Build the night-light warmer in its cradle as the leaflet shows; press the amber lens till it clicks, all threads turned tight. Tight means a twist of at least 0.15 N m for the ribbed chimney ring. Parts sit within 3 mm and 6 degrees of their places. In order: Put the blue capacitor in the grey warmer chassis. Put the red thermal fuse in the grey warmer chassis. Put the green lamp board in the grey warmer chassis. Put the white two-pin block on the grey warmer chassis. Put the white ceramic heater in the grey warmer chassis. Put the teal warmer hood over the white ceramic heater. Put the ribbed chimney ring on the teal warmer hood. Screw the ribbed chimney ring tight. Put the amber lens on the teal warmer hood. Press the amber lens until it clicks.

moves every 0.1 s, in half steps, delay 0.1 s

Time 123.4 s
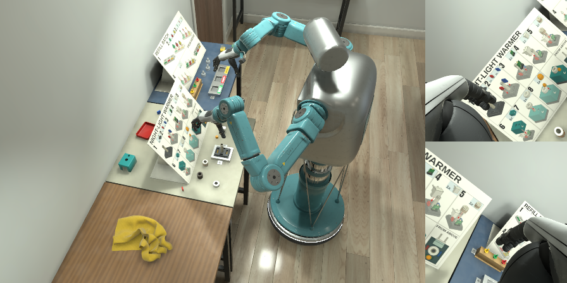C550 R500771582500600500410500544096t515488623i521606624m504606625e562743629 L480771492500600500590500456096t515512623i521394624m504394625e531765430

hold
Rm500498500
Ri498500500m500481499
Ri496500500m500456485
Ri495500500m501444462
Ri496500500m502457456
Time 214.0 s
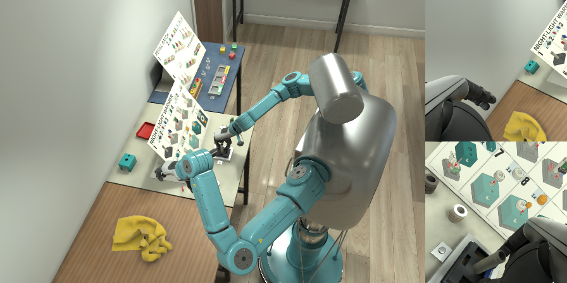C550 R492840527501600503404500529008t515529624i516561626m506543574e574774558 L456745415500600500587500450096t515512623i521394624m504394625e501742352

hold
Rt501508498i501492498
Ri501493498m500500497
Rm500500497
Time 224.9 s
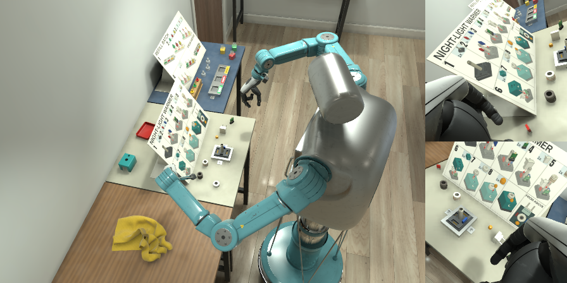C550 R531795554529592474407534515017t515524624i515569626m506544574e610741583 L445810459516598506537500407012t516473623i516436624m507456573e495774385

R590512563516496496500 L489588557503508497500
R586516564517496497500 L493574544
R577518561516496498500 L495558531500502500500
R560518550513498498500 L496542516
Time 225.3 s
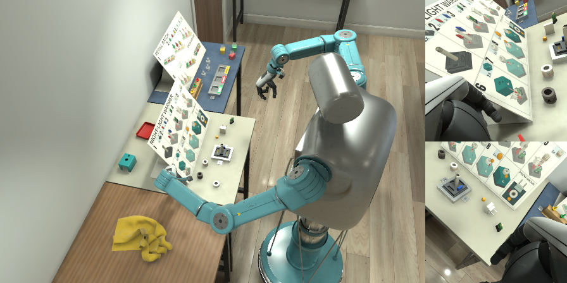C550 R548797566532593484408535516017t515524624i515569626m506544574e629739583 L443827470520598506531500405019t515477624i516430625m507456574e494778401

R541514538510498498500 L499528507500500500500
R521508521 L499516501
hold
hold
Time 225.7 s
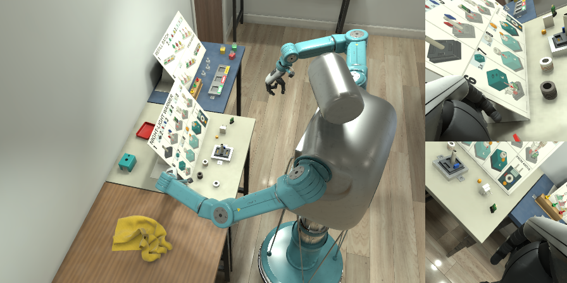C550 R560801576533594493408534518017t515524624i515569626m506544574e638738581 L443835473520598506531500405020t515477624i516430625m507456574e495779405

hold
L501514501500502500500
L504528501
L506534503
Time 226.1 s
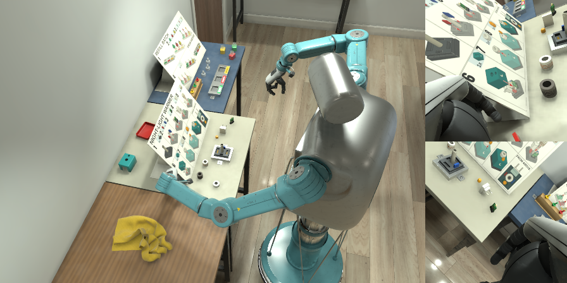C550 R560801576533594493408534518017t515524624i515569626m506544574e638738581 L443836473520598506530500405020t515477624i516430625m507456574e495779406

L506532503
R500500500 L504526501
L504520501
L503514500
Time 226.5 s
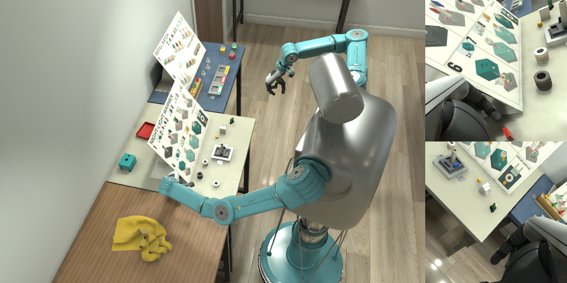C550 R560801576533594493408534518017t515524624i515569626m506544574e638738581 L444843474520598506530500405020t515477624i516430625m507456574e496781409

L501508501
hold
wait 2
Lt500494500i500504500
hold
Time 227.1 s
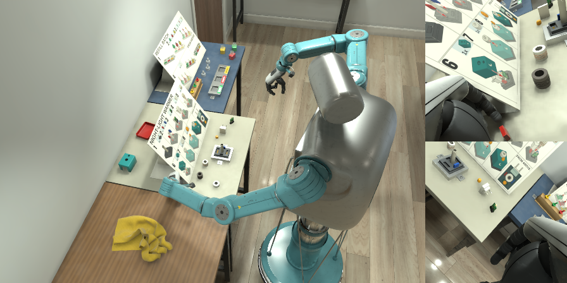C550 R560801576533594493408534518017t515524624i515569626m506544574e638738581 L444845474520598506530500405020t515477624i516430625m507456574e496781409

Lt500494500i500504500
Lt500495500i500505500
Lt500496500
Lt500496500i500505500
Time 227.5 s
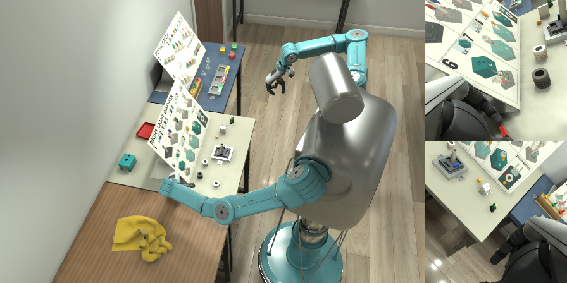C550 R560801576533594493408534518017t515524624i515569626m506544574e638738581 L444845474520598506530500405011t515471624i516434625m507456574e496781409

Lt500496500i500505500
Lt500496500i500505500
Lt500495500i500505500
Lt500497499i500503499
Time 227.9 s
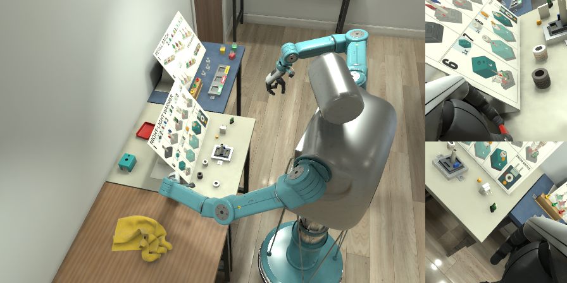C550 R560801576533594493408534518017t515524624i515569626m506544574e638738581 L444845474520598506530500405004t515467625i516439626m507456574e496781409

Lt500494498i501506498m500500497
Lt500493497i501507497
Lt500491498i501508498m500500497
Lm500500497
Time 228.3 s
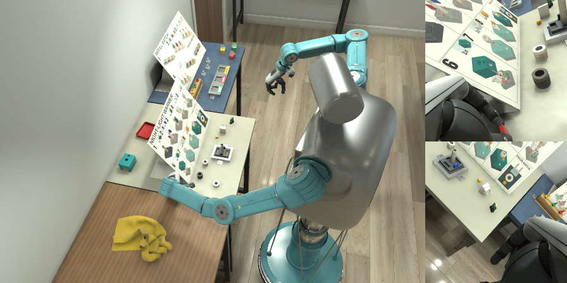C550 R560801576533594493408534518017t515524624i515569626m506544574e638738581 L444845474520598506530500405003t515466624i516440625m507456572e496781409

Lt501492498m500500497
Lm500500497
hold
L500498500m500500497
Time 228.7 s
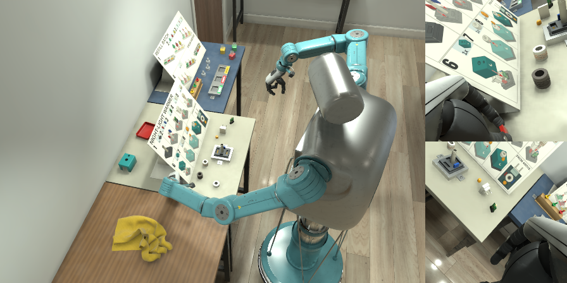C550 R560801576533594493408534518017t515524624i515569626m506544574e638738581 L444845474520598506530500405003t515466625i515440626m507456569e496781409

L501484499500498500500
L503466500499494499500
L514450506494484497500m500500497
L530442512491474494500
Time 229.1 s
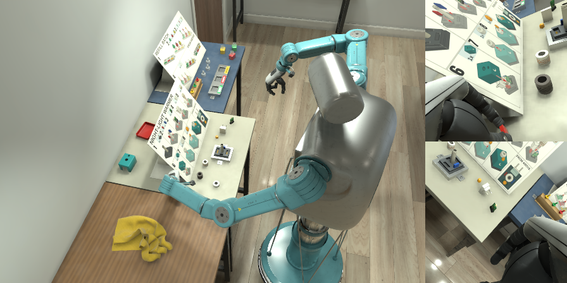C550 R560801576533594493408534518017t515524624i515569626m506544574e638738581 L445840474520598506533499406003t515466624i515440626m507456566e496781407

L550450526491466494500
L564464538493464493500
L570476549496464493500
L568482556497464494500
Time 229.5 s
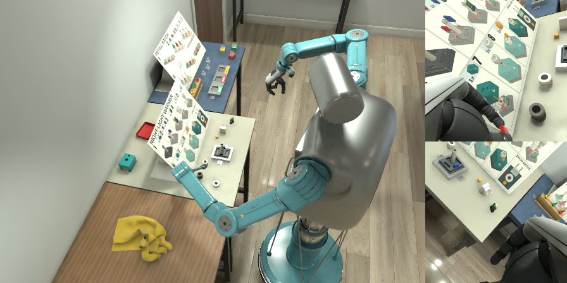C550 R560801576533594493408534518017t515524624i515569626m506544574e638738581 L454831479522597505551492415003t515466624i515440626m507456564e499784399

L569488562499462496500
L567488563499462499500
L566490567501464501500
L563492570503464503500
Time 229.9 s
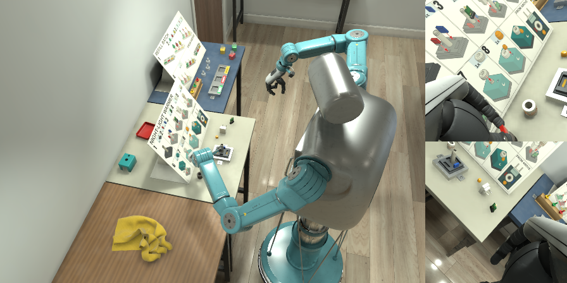C550 R560801576533594493408534518017t515524624i515569626m506544574e638738581 L468828491523597509572490431003t515466624i515440626m507456564e504789404

L563496573501462504500
L562498574501462507500e536520572
L557506576503466508500
L549516570503468508500
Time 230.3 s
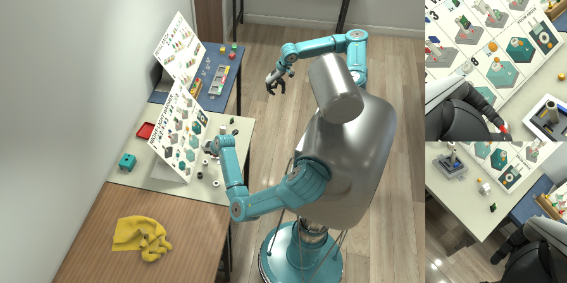C550 R560801576533594493408534518017t515524624i515569626m506544574e638738581 L483827508515597517589494456003t515466624i515440626m507456564e512795417

L539528552502472510500
L524534532500480508500
L510532515500488506500
L503528506501494501500
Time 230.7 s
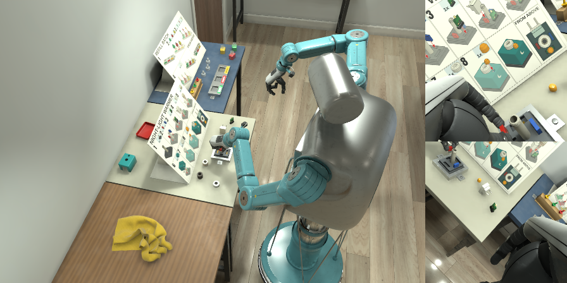C550 R560801577533594493408534518017t515524624i515569626m506544574e638738581 L489832518507598519596499471003t515466624i515440626m507456564e520797429

L500522500
L500514500
hold
L500502500
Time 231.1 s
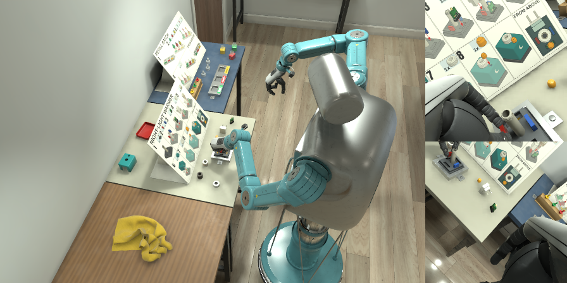C550 R560801576533594493408534518017t515524624i515569626m506544574e638738581 L489837518505598520597500474003t515466624i515440626m507456564e522798430

hold
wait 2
L503502497501496507500
L504504496502494513500
L504504496
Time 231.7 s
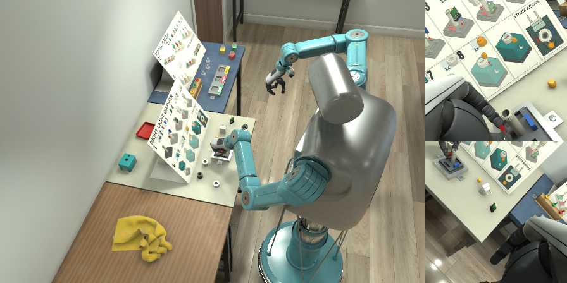C550 R560801576533594493408534518017t515524624i515569626m506544574e638738581 L489837518505598520597501474003t515466624i515440626m507456564e523798429

hold
hold
hold
L500502500501500501500
hold
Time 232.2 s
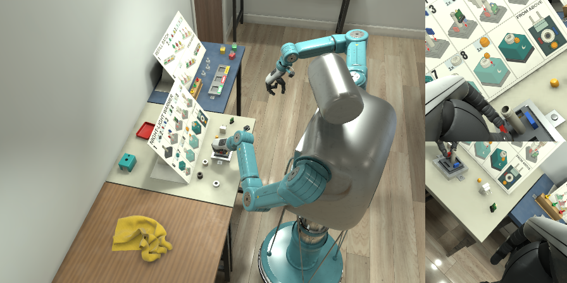C550 R560801576533594493408534518017t515524624i515569626m506544574e638738581 L490838518499598521597506476003t515466624i515440626m507456564e524799429

L501504501
L500504500501500499500
L500504500
L500504500
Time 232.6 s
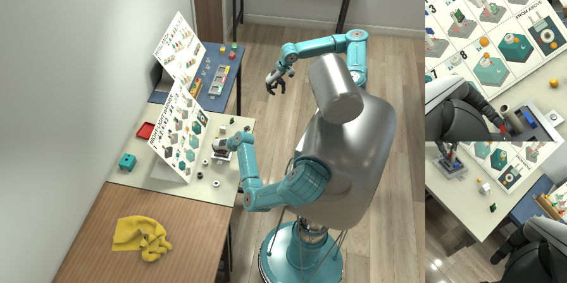C550 R560801576533594493408534518017t515524624i515569626m506544574e638738581 L490838518499598522597506476003t515466624i515440626m507456564e524799429

L500504500
hold
hold
L500502500
L500502500499500501500
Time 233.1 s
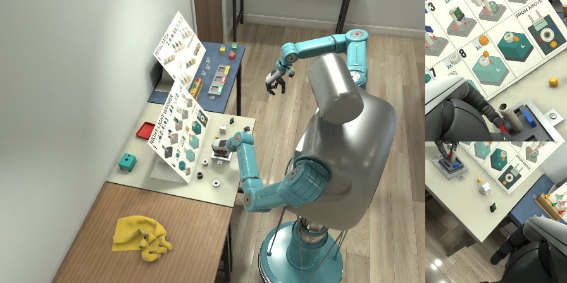C550 R560801576533594493408534518017t515524624i515569626m506544574e638738581 L490839518500598522597506476003t515466624i515440626m507456564e524799428

L501504501497500503500
L501504501497500503500
L500506500
L500504500
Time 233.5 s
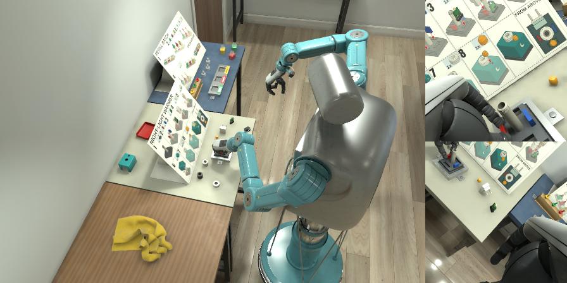C550 R560801576533594493408534518017t515524624i515569626m506544574e638738581 L490840518498598521597507476003t515466624i515440626m507456564e525799429

hold
hold
Lt501496499i501504499
Lt500501500i500501500
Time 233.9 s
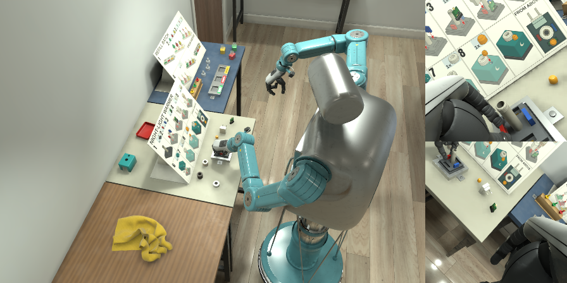C550 R560801576533594493408534518017t515524624i515569626m506544574e638738581 L490840518498598521597507476003t515465624i515440626m507456564e525799429

Li500499500
Lt500502500i500498500
Lt500502500i500498500
Lt500503500i499497500
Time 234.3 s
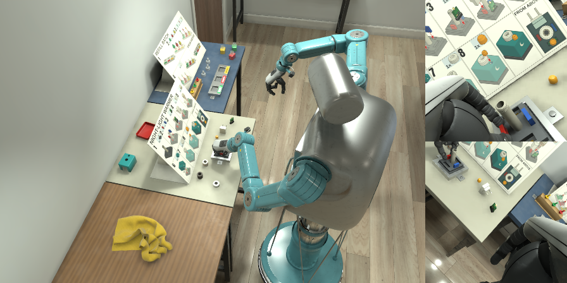C550 R560801576533594493408534518017t515524624i515569626m506544574e638738581 L490840518498598521597507476005t515467625i515438626m507456564e525799429

Lt500506500i499494500m500501503
Lt500505500i499496499m500503504
Li500497499m500501507
hold
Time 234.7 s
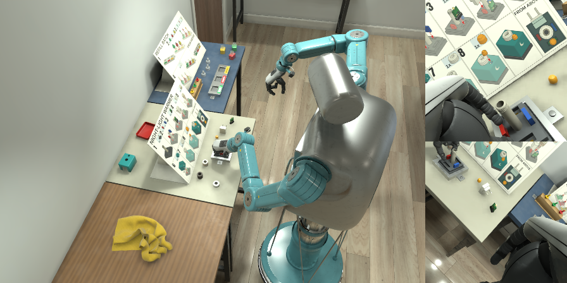C550 R560801576533594493408534518017t515524624i515569626m506544574e638738581 L490840518498598521597507476012t515472625i515434626m507457566e525799429

hold
Lm499500502
Li500501500m499500502
Lm500500502
hold
Lm500499502
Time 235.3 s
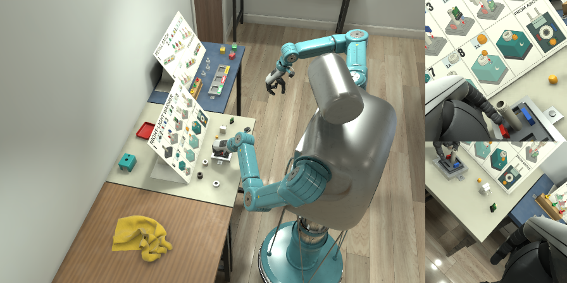C550 R560801576533594493408534518017t515524624i515569626m506544574e638738581 L490840518498598521597507476013t515473625i515433625m507457573e525799429

hold
R497502500500502500500t500503500i500497500 L500498500
R483506503504504501500t500504499i500496499m500500499 L500482500
R465516505510508501500t500502500i500497500m499500500 L500464497
R443530506516514501500t500503499i500497499m500500499e441510512 L497446492500502497500e480490495
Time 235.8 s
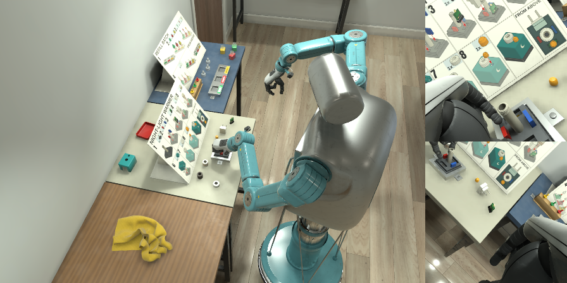C550 R559801577533594493408534519014t515526624i515567625m506544574e637739581 L490839518498598521597507476014t515473625i515433625m506457574e524799429

R424544506520520503500t500506499i501494499m500500498 L494440480499506493500
R410550507527524504500t499500500i500499500m500500501 L487450448496516487500
R405556502530524504500t500502500i500497500m500500499 L479468415494524483500
R402554500531524503500t500497501i499504501m500500502 L476478398494528483500
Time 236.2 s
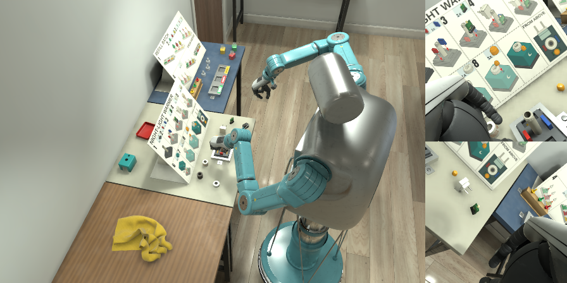C550 R542811579532595504412528538008t515530624i516563625m506543573e621743583 L488827510505598519595501469014t515473625i515433625m506457574e520798425

R401550498531526503500 L478480397493528485500
R402548494533526501500 L478480397491526486500e464482406
R405544491533524501500i500501500 L478480397491524489500e466476406
R406540484533524498500t500499500 L479480396493522490500
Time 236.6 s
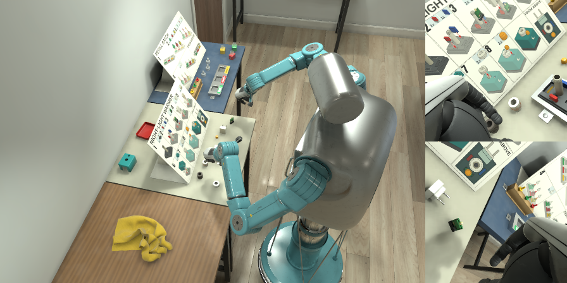C550 R524820579533593516420518557012t515528624i515566626m506543574e595752579 L485823492517598513588491453014t515473625i515433625m506457574e512796405

R412536481533524498500 L479478396493520493500
R428532477528520500500e400526422 L478478397493518496500
R450532476523514500500 L478478397494518497500
R473528485516510498500 L478476397494516497500
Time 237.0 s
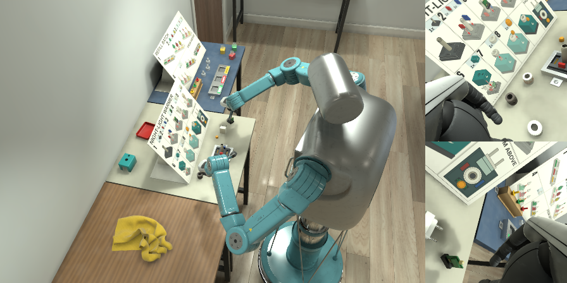C550 R505828576539587531431504573012t515527624i515566625m506544575e571759564 L480818467523597504579484440014t515473625i515433625m506457574e508790386

R491526492511508497500 L479476398494514497500
R499516499 L479474398496512499500
R501508499503500500500 L479474398497510500500
R500500500 L478472397497508500500
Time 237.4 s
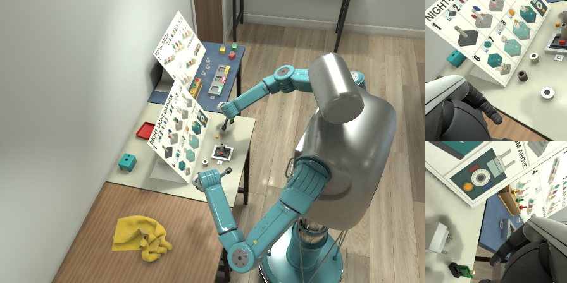C550 R503832574542584535435500576012t515527624i515566625m506544575e564763556 L475812445524597499572482433014t515473625i515433625m506457574e509780366

L476472398497506500500
L475470406497504500500
R500500500 L478470414
L481472434500502500500
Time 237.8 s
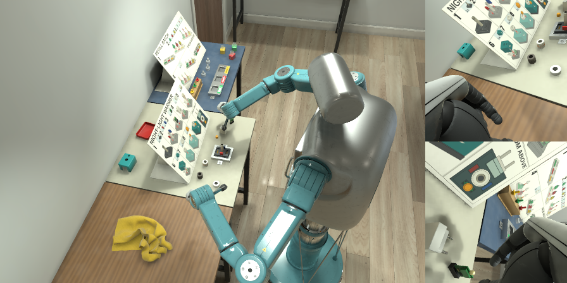C550 R503832574541584536435500576012t515527624i515566625m506544575e564763556 L470806425523597497570481431014t515473625i515433625m506457574e513764349

L484476453
L490486476
L497494492
hold
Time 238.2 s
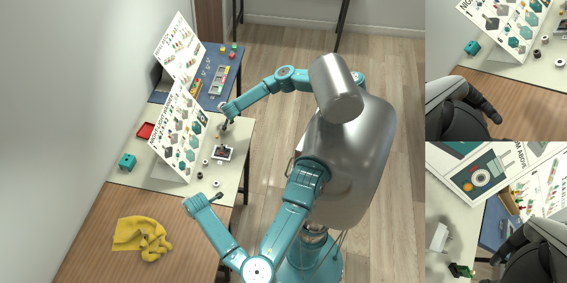C550 R503832574541584536435500576012t515527624i515566625m506544575e564763556 L467802416523597497569482430014t515473625i515433625m506457574e516754343

hold
hold
R500516500500498500500
R500530500
R500536500500498500500
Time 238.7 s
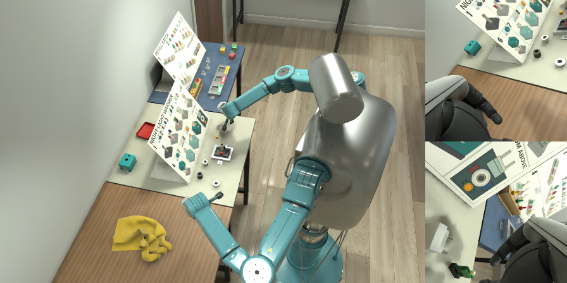C550 R503833574541584536435500576012t515527624i515566625m506544575e564763556 L468802416523597497569481430014t515473625i515433625m506457574e516754343

R500534500
R500528500
R500520500
R500512500
